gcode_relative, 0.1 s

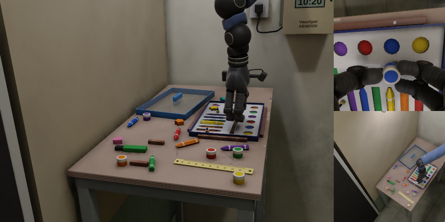R 570 -455 43, -1 -12 -99, 15 98 -12, 18, tips 0 -21 158, 15 20 160, -15 19 160. Base. Camera 464 622 437, 29 -90 -32, -96 -29 -5

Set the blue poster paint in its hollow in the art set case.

G91 G1 X-8.4 Y0.0 Z-2.4 A0.1 B0.1 C1.7 S3.2
